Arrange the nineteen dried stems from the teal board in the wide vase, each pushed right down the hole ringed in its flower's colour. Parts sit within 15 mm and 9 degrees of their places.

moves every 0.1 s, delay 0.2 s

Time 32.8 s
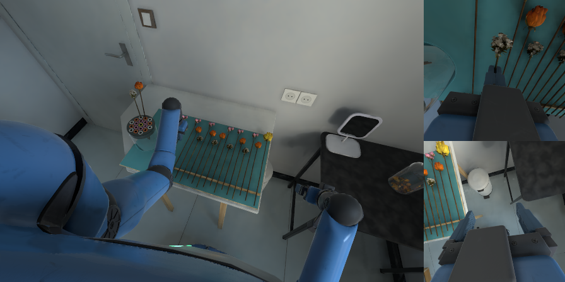C555 R591668311521585549592500462094e552656217 L458693395501600507595502467004e456642311 E522554

L493453507518501496500
L493453507518501496500
L492451508518500495500
L490450508518500495500
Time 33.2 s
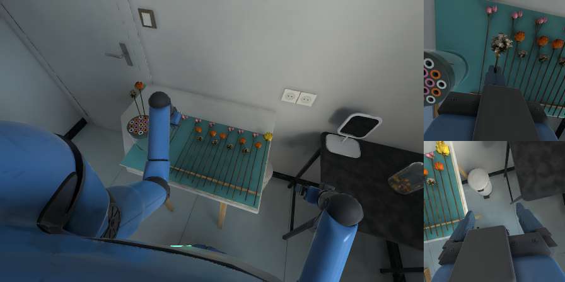C555 R591668311521585549592500462094e552656218 L456672397507594534594505468004e453647304 E522554

L489450508518501496500
L488451509518501496500
L487453510518500496500
L486456511518500496500
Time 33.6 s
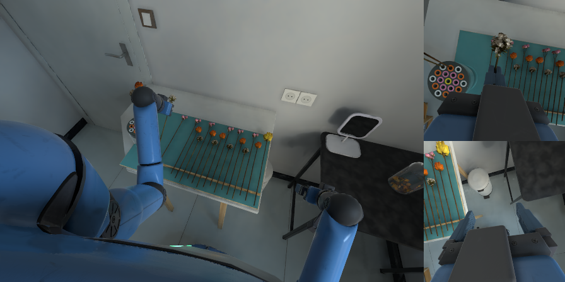C555 R591668311521585549592500462094e552656218 L451650401513581558595507468004e450648301 E522554

L484459511518501496500
L483463512519501496500
L482468513519500496500
L481475515518500495500
